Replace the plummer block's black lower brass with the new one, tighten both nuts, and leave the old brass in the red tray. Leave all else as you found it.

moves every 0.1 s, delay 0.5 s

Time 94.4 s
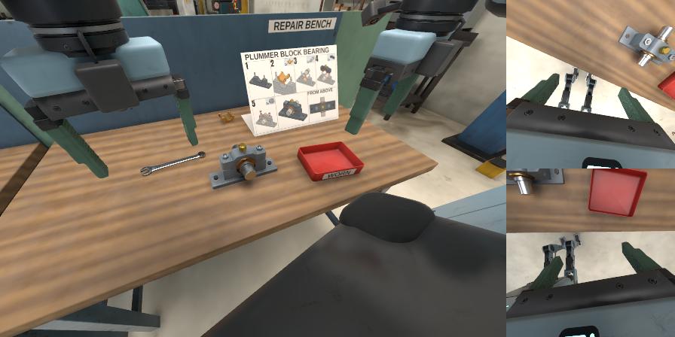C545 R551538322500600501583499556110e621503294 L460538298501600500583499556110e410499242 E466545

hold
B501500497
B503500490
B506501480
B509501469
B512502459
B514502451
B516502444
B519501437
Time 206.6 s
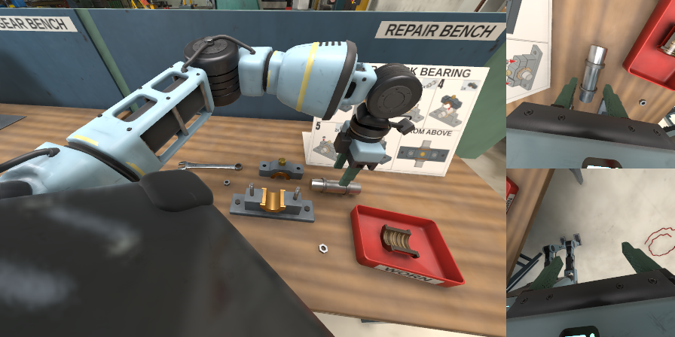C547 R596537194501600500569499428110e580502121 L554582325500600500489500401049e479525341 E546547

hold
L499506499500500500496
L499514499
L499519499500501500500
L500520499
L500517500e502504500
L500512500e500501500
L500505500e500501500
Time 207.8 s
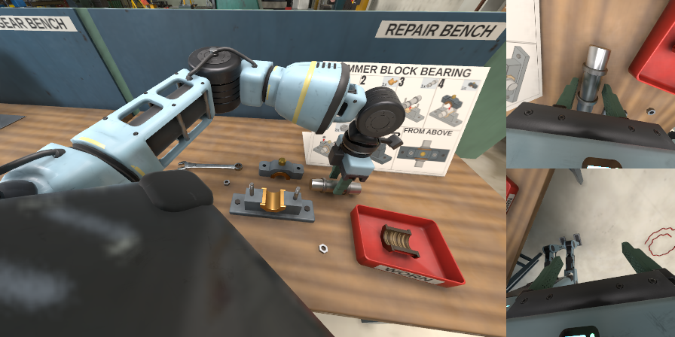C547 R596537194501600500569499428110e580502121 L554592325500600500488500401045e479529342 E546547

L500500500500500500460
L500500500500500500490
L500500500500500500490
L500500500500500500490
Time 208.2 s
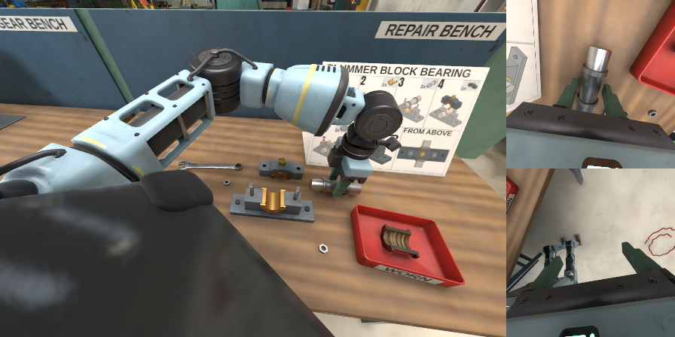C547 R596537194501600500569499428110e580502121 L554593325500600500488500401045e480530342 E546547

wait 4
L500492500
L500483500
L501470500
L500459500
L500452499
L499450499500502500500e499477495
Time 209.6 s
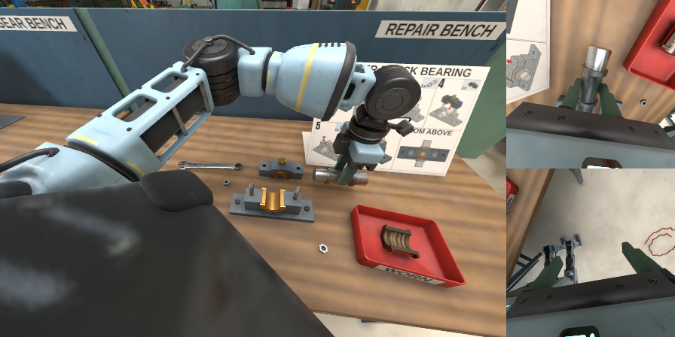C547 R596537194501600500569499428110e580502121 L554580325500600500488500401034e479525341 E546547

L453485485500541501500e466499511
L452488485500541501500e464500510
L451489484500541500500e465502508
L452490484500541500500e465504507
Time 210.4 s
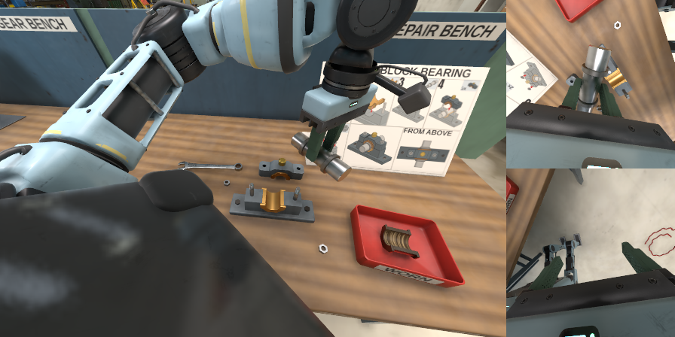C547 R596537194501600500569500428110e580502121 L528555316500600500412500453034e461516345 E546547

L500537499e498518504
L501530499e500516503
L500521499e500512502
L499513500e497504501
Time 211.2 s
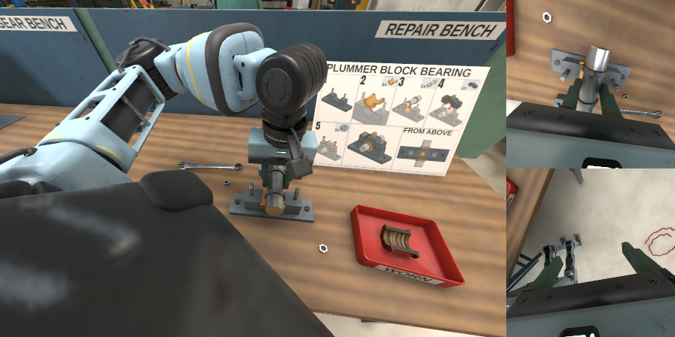C547 R596537194501600500569499428110e580502121 L510574310500600500401500511034e445528349 E546547

hold
hold
hold
hold
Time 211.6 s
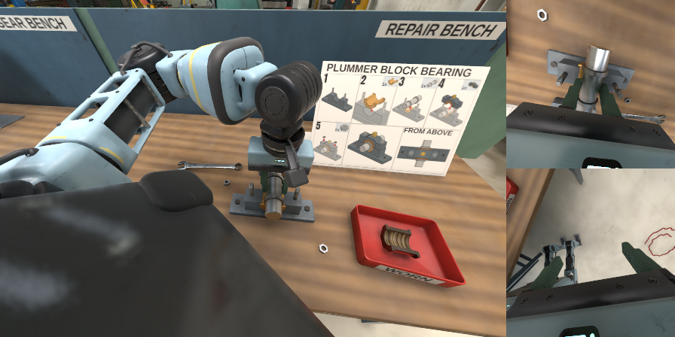C547 R596537194501600500569499428110e580502121 L509577310500600500401500511034e444530350 E546547

hold
L500500500499500500500
L500503500
L500507500
L500508499
L500507499
L500505500
L499502500
hold
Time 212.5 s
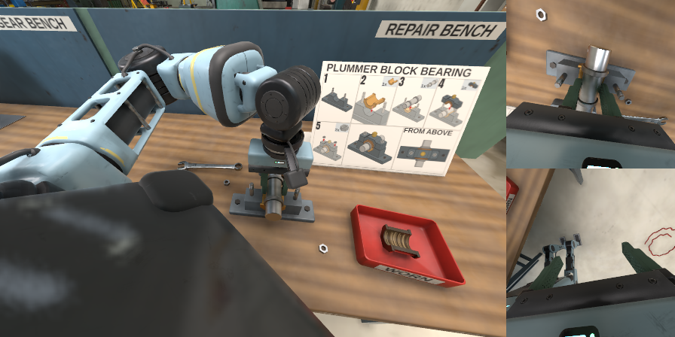C547 R596537194501600500569499428110e580502121 L510579310500600500401500511034e444530350 E546547

hold
L500500499500500500511
hold
hold
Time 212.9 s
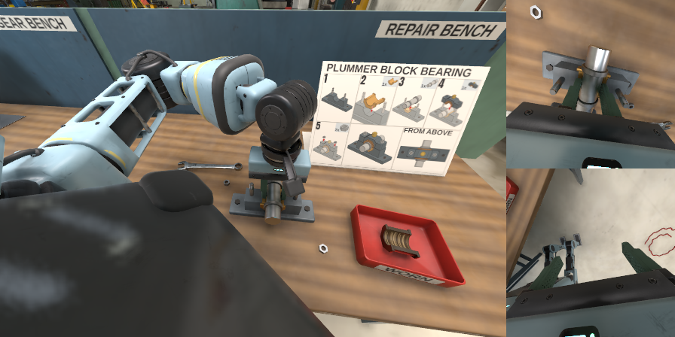C547 R596537194501600500569499428110e580502121 L510583310500600500401500510034e444533350 E546547

hold
L500499500
L500492500
L500483500500500500495
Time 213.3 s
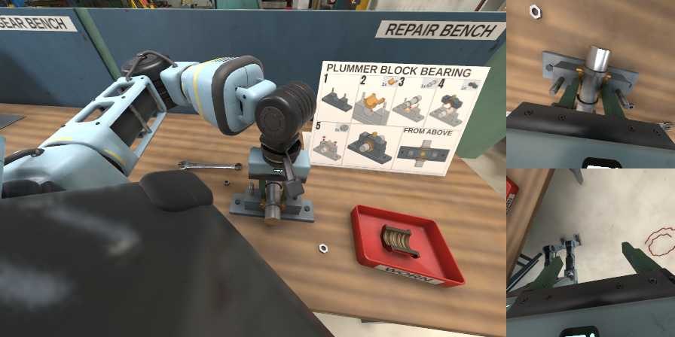C547 R596537194501600500569499428110e580502121 L510584310500600500401501510045e444533350 E546547

L500475501500497500500
L501472503500491500500e499484498
L504479512500477500500e496485498
L507490523500463500500
L508500529500457500500
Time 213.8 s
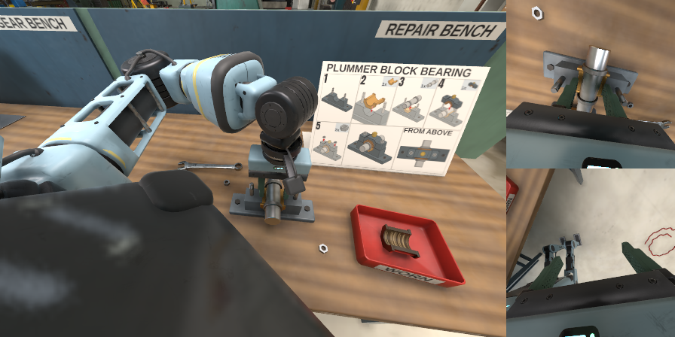C547 R596537194501600500569499428110e580502121 L510581310500600500401500510043e444533350 E546547

L509507531500456500500
L509509531500456501500
L509509531500456500500e498501500
L509509531500457500500e500501500
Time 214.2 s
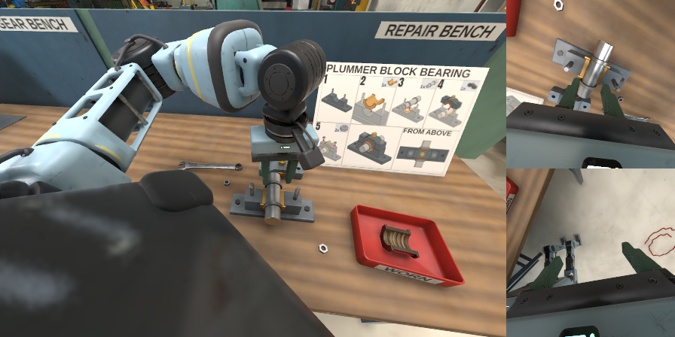C547 R596537194501600500569499428110e580502121 L511571314501600500401501485040e443527350 E546547

L508508529501459500500e502501500
L507507524501466500500e502500500
L506505519500475500500
L504503512500487500500
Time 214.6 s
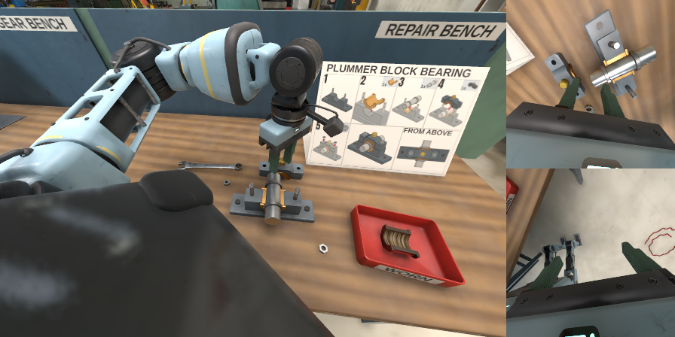C547 R596537194501600500569499428110e580502121 L514574328500600499432500427040e442528350 E546547

L502502507
hold
hold
hold
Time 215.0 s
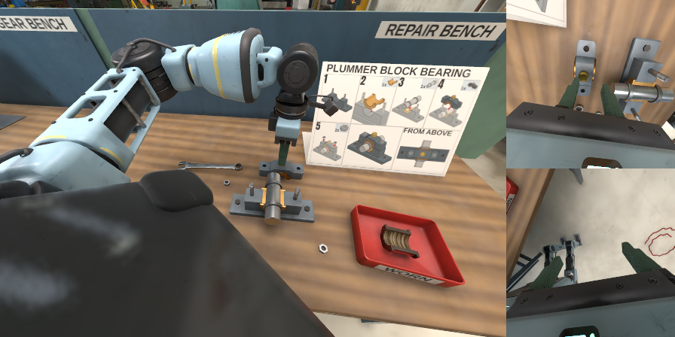C547 R596537194501600500569499428110e581502121 L518578339500600500482500402040e442529350 E546547

hold
hold
hold
hold
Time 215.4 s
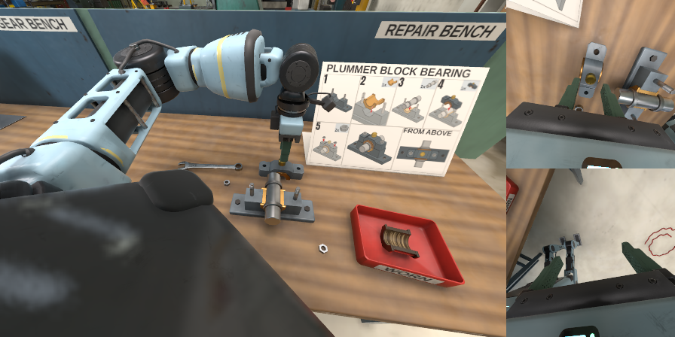C547 R596537194501600500569499428110e581502121 L518578342500600500489500401040e443529350 E546547

L500506500500500500496
L500512500
L500517500
L500518501
L500516500
L500511500
L500506500
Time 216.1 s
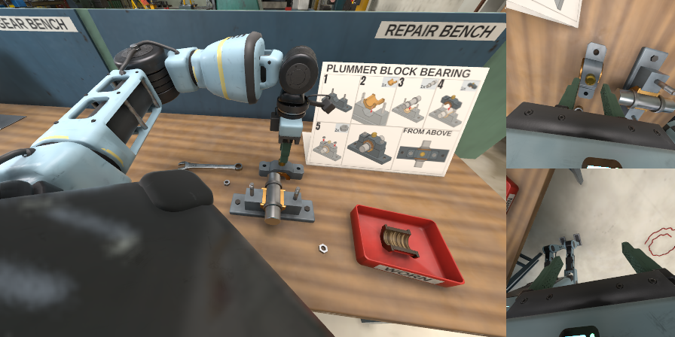C547 R596537194501600500569499428110e581502121 L518580342500600500489500401040e442530350 E546547

hold
hold
L500499500500501500464
hold
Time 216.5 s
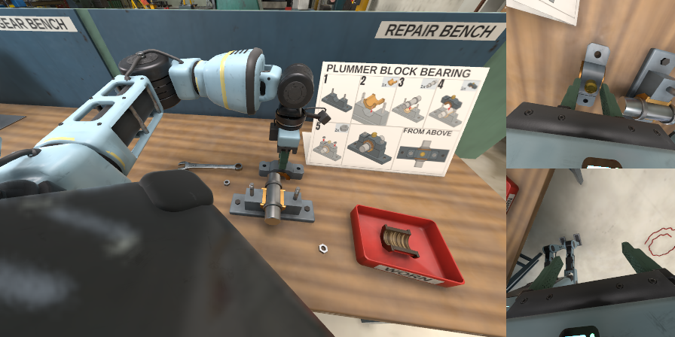C547 R596537194501600500569499428110e581502121 L518587342500600500489500401036e442533350 E546547

hold
hold
hold
hold
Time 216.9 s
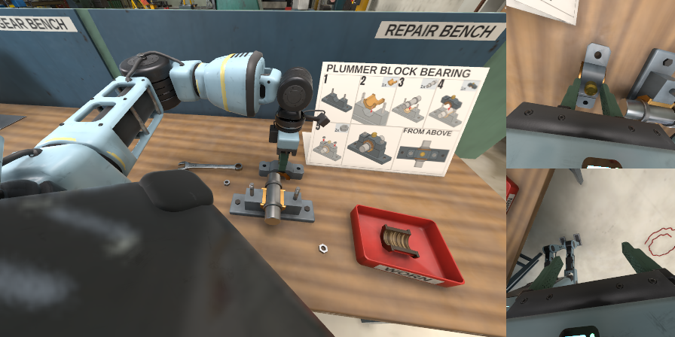C547 R596537194501600500569499428110e581502121 L518588342500600500489500401029e442534350 E546547

L501491500
L501481500
L501468500
L500456499e499483498
L500448500e502479497
L500446500e502476496
L500445498e503475495
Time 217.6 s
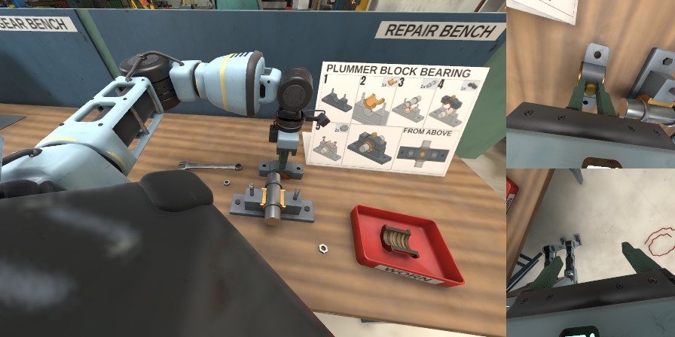C547 R596537194501600500569499428110e580502121 L518588342499600500488500401021e442533350 E546547

L499447493501499499500e503478495
L493465476e499485496
L488486459e495492498
L485499451e495496499
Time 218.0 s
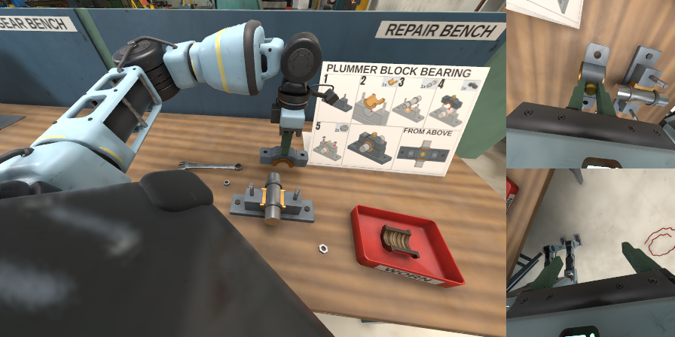C547 R596537194501600500569499428110e580502121 L518571342500600499488499401021e443527349 E546547

L485502451e498494498
L487505456499500501500e500495499
L489506464e502496499
L493510477e501499500
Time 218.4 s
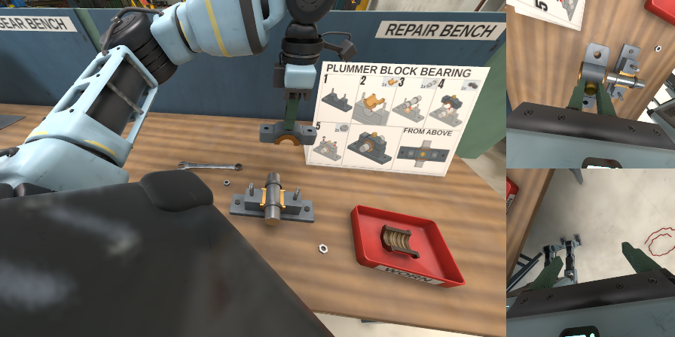C547 R596537194501600500569499428110e580502121 L517552337501600500489500401021e444518347 E546547

L496513488e501503501
L499509495e501503501
L500504499e501503501
Le500500500
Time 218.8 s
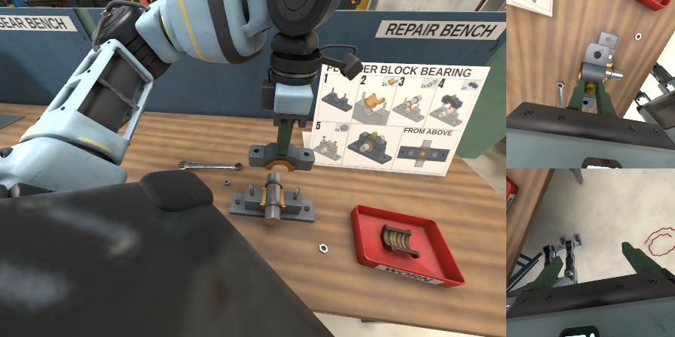C547 R596537194501600500569499428110e580502121 L511553317500600500489500401021e443516347 E546547

hold
hold
hold
hold
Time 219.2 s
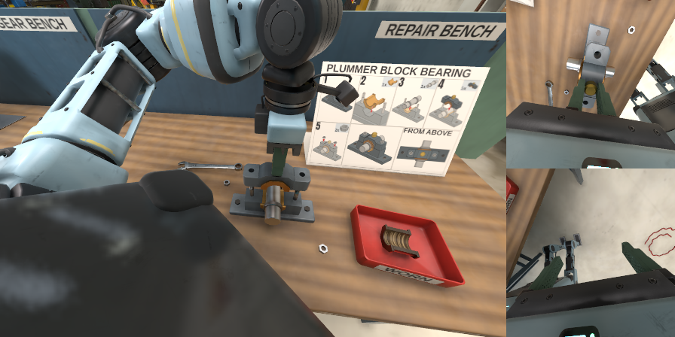C547 R596537194501600500569499428110e580502121 L509559310500600500489500401021e443517347 E546547

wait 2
L500498499
L500501499500500499500
L499503499
L499504500
L500504500499501500500
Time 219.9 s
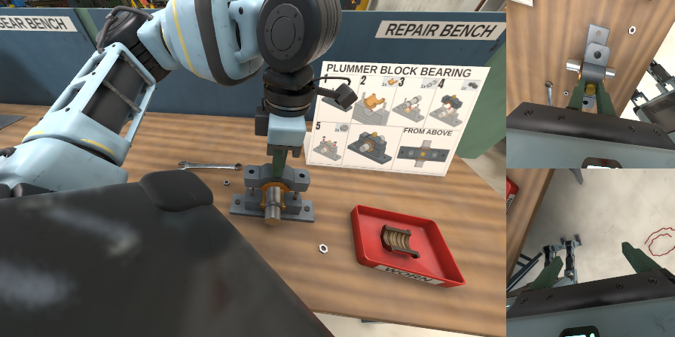C547 R596537194501600500569499428110e580502121 L509560310500600500489500401021e443518347 E546547

L500503499
L500500499500500500500
hold
hold
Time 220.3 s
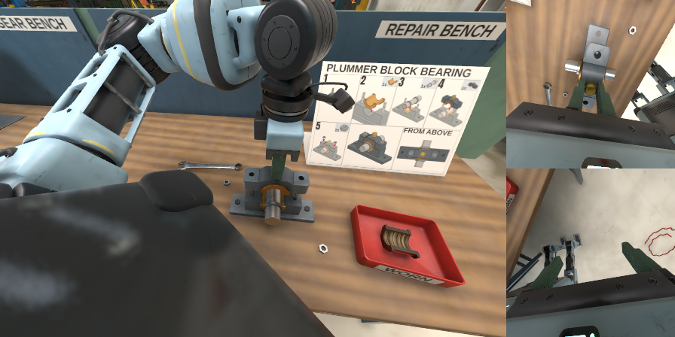C547 R596537194501600500569499428110e580502121 L509562310501600500489500401021e443519347 E546547

hold
L500496500
L500497500
L500500500
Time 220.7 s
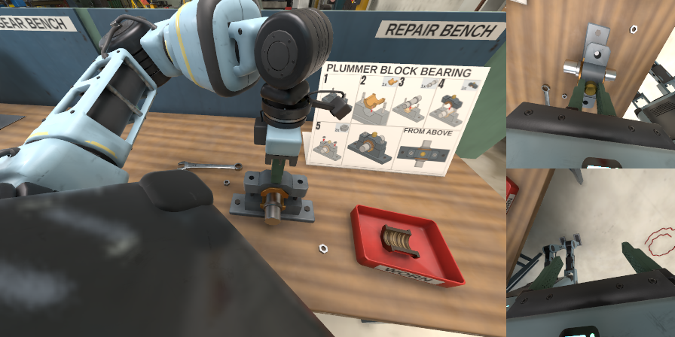C547 R596537194501600500569499428110e580502121 L509564310501600499488499401021e443520348 E546547

L500504499
L500507499
L499509499
L499510500
L500508500
L500506499
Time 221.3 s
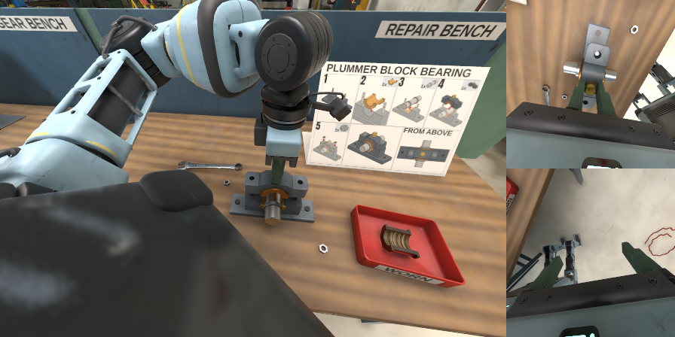C547 R596537194501600500569499428110e580502121 L509565310501600499488499401021e443520348 E546547

L500502499
hold
hold
L500500500500500500514
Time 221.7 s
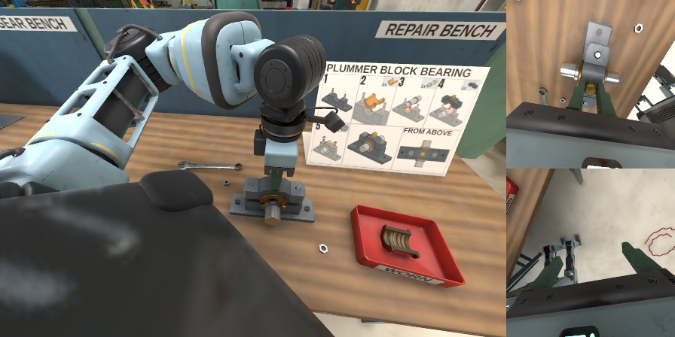C547 R596537194501600500569499428110e580502121 L509571310501600499488499401021e443523349 E546547

hold
hold
hold
L499496500e498494499
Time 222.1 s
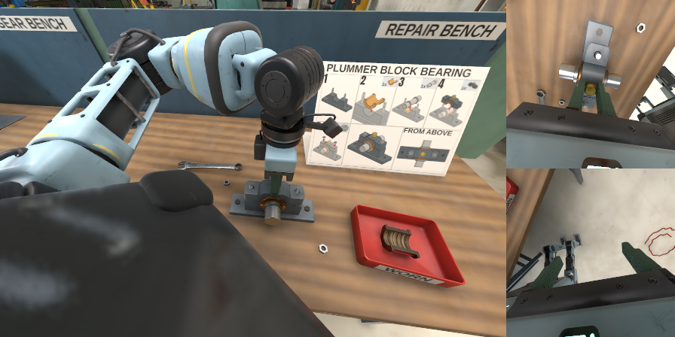C547 R596537194501600500569499428110e580502121 L509573310501600499488499401021e443525349 E546547

L499488499
L500478499
L501471500
L494475505500494500500
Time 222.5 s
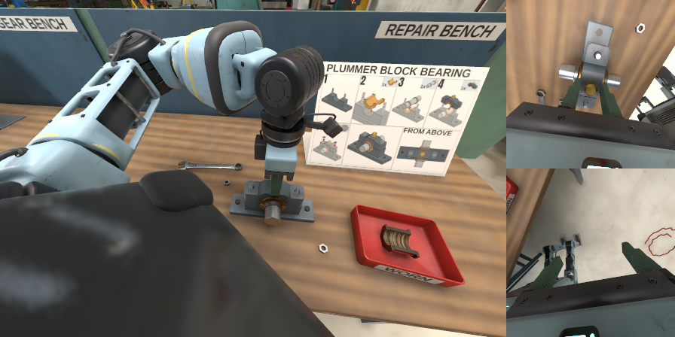C547 R596537194501600500569499428110e580502121 L510573310501600499488499401035e443525349 E546547

L482489512500483500500
L472505518500476500500
L467519522500475500500
L466526523500474501500
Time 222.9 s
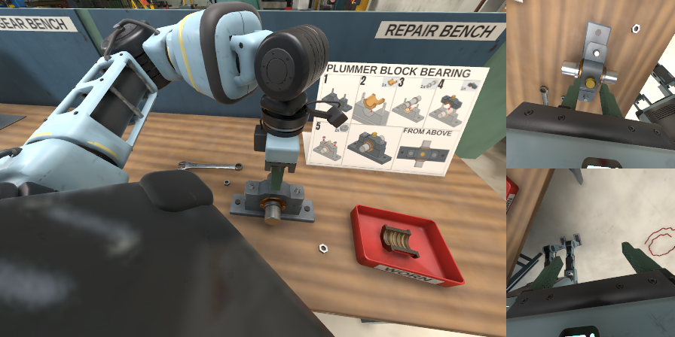C547 R596537194501600500569499428110e581502121 L509566310501600499488499401035e443521348 E546547

L466528523500474501500
L467528522500475500500
L467528521500475500500
L472527518500477501500
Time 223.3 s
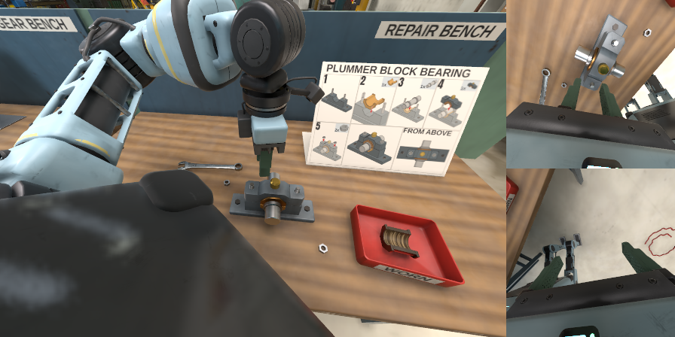C547 R596537194501600500569500428110e581502121 L501564316501600499515499401035e434521348 E546547

L480527513500481501500
L488525508501485500500
L494521504501489500500
L498514502500493500500
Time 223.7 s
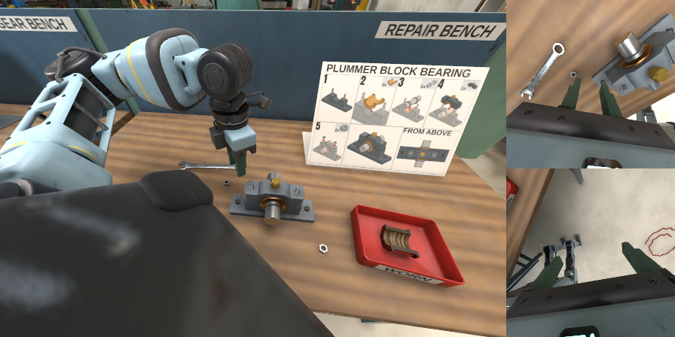C547 R596537194501600500569500428110e581502121 L485576326501600499552499415035e413531344 E546547

L499508501
L500504500
hold
hold
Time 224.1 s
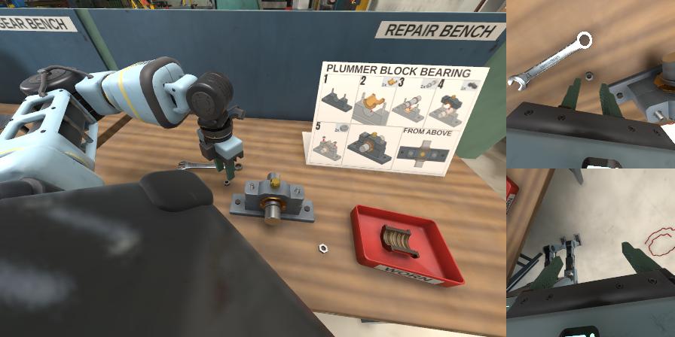C547 R596537194501600500569500428110e581502121 L477588331500600500573500432035e401537339 E546547

hold
hold
hold
hold
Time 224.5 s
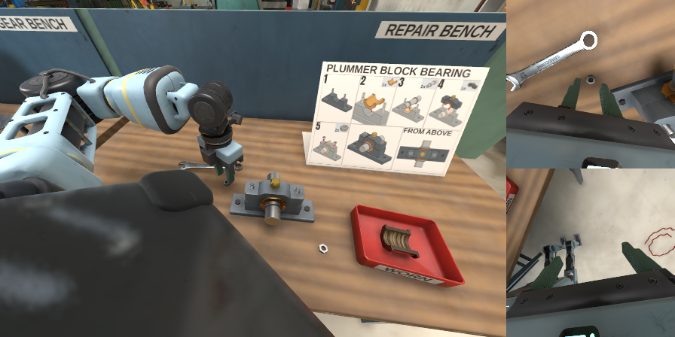C547 R596537194501600500569499428110e581502121 L477591331500600500576500435035e400538338 E546547

hold
L500504500500500500495
L500509500
L500511500
L500512500
L500510500
L500507499
L500504500
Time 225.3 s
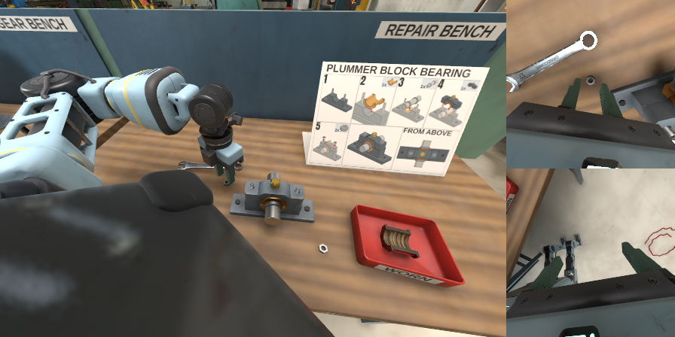C547 R596537194501600500569499428110e581502121 L477592332500600500576500435031e400538339 E546547

hold
hold
L500499500500500500481
hold
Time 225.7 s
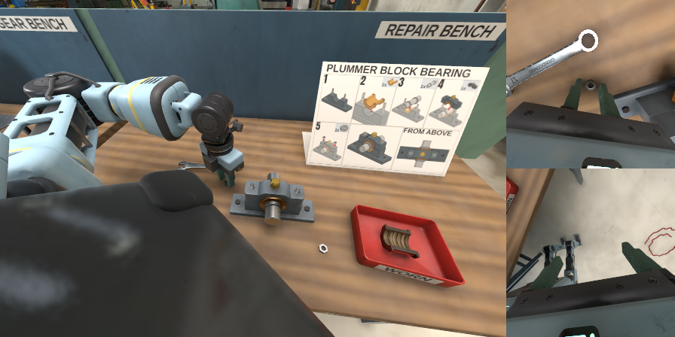C547 R596537194501600500569499428110e581502121 L477597332500600500576500435030e401540339 E546547

hold
hold
hold
L500500500500500500493
hold
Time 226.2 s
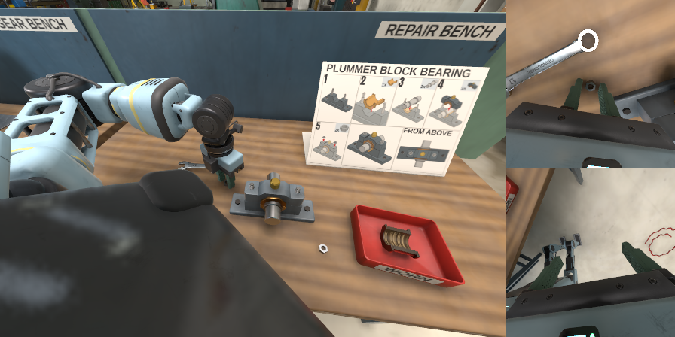C547 R596537194501600500569499428110e581502121 L477598332500600500576500435029e401540339 E546547

L500500500500500500504
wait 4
L499491500
L500480500
Re500500500 L502471498500497500500e503490501
L504466496500492501500
L508467492500477501500
L513471487500462500500
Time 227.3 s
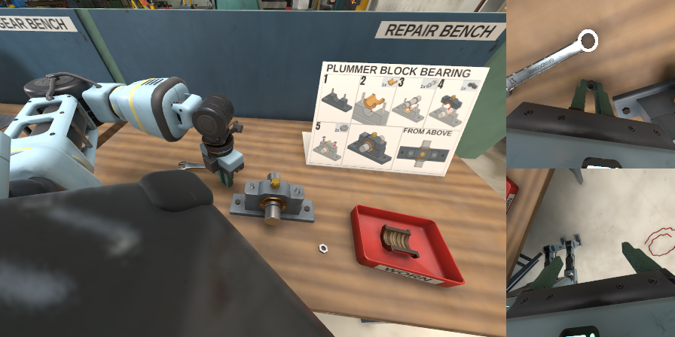C547 R596537194501600500569499428110e581502121 L477597332500600500576500435016e400540339 E546547

L518476482500456500500
L520482479499455500500e527482510
L521485479499455500500
L522485478500455500500
